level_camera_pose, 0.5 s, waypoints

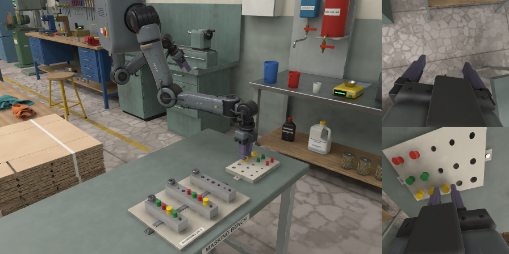R 223 657 1225, 0 100 0, -77 0 -64, 28. L -45 441 2000, 51 82 25, 44 0 -90, 94. Base. Camera 1526, -1 39 92, 100 2 0
R556664556500600500423500436028 L489610750551582525544500410094 B500500500

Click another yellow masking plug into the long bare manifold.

R556668556
